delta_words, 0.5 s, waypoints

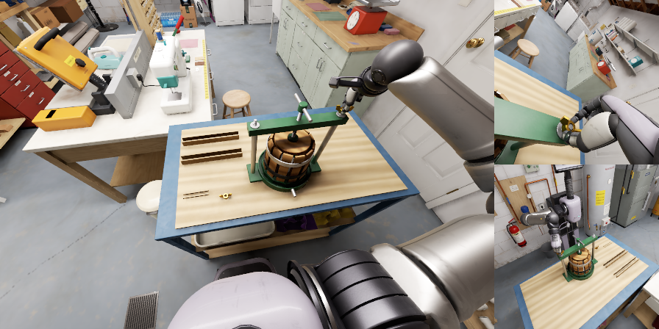R 288 319 419, 1 100 4, 34 -4 94, 8, tips 12 25 104, 13 53 105, 6 38 53, -8 36 47. Base. Head -10 56. Camera 1487, 0 83 56, 100 0 0

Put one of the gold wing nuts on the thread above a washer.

R left 1 near 1 open 10t500490500i500510500m500500501r500499501 E500500
